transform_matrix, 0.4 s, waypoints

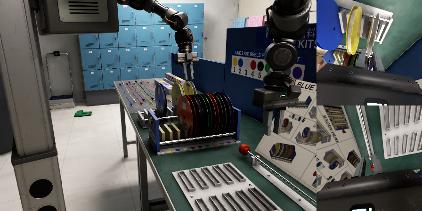R 488 -396 142, 0 0 -100, -97 24 0, 22. L 604 179 203, -8 -33 -94, 97 -24 0, 20. Base. Camera -99 -819 413, 45 85 -28, 88 -47 -3
right matrix: -0.239 -0.971 0.005 0.488 -0.971 0.239 0.001 -0.396 -0.002 -0.005 -1.000 0.142; gripper: 0.022
left matrix: 0.224 0.971 -0.081 0.604 0.912 -0.238 -0.333 0.179 -0.343 0.001 -0.939 0.203; gripper: 0.020
base: 0.000 0.000 0.000

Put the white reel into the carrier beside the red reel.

right matrix: -0.239 -0.971 0.001 0.488 -0.971 0.239 0.005 -0.396 -0.005 0.000 -1.000 0.142
left matrix: 0.224 0.971 -0.080 0.603 0.911 -0.238 -0.337 0.179 -0.347 0.003 -0.938 0.172
base: 0.000 0.000 -0.001
